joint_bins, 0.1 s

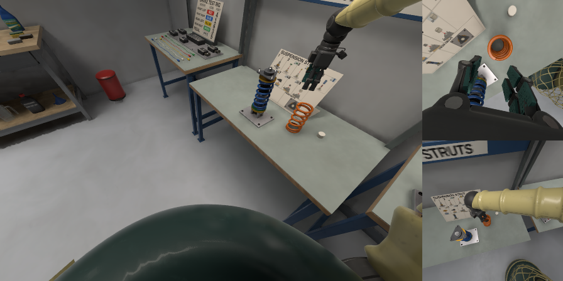R joints 144 22 3 86 -23 -58 108, 816 -420 281, 1 0 -100, -96 28 -1, 56. Torso joints 537. Base. Camera 127 3 661, 63 4 -77, 6 -100 0

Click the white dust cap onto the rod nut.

128 134 126 130 122 130 120 127 128 128 128 128
